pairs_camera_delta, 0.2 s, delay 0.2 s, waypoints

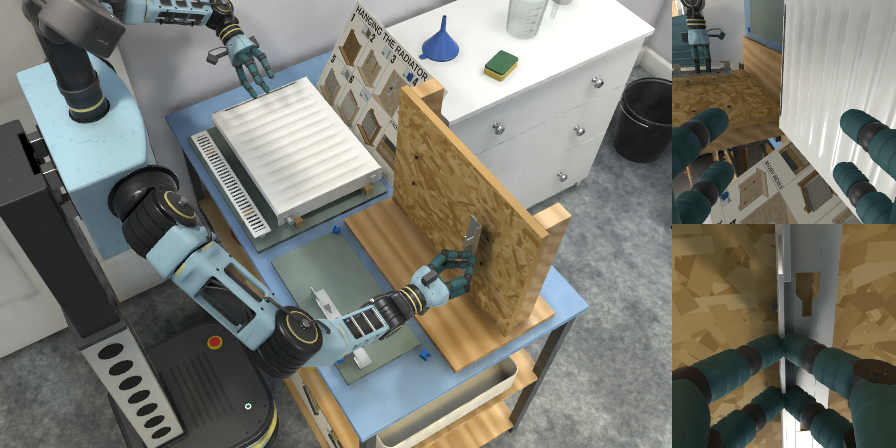R 274 81 1442, 82 -48 33, -58 -65 49, 0, tips 18 -7 129, 19 5 131, -19 6 130, -19 -6 130. L -189 -355 1756, 52 85 -10, -23 25 94, 64, tips 19 40 131, 19 -40 131, -19 -40 131, -19 40 131. Base. Camera 1415, -2 -60 -80

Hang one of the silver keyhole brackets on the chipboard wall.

R: position x=+26 y=-6 z=-16 rotation rx=+0.0 ry=+0.0 rz=+0.1 thumb thumb_x=+0 thumb_y=+23 thumb_z=-14 index index_x=+0 index_y=-34 index_z=-28 middle middle_x=+0 middle_y=-34 middle_z=-28 ring ring_x=+0 ring_y=+34 ring_z=-26 | L: position x=+0 y=+0 z=+0 rotation rx=+0.7 ry=+0.5 rz=+0.0 grip=+1 index index_x=+0 index_y=+0 index_z=+0 middle middle_x=+0 middle_y=+0 middle_z=+0 ring ring_x=+0 ring_y=+0 ring_z=+0 | base forward=+0 left=+0 turn_left=+0.0
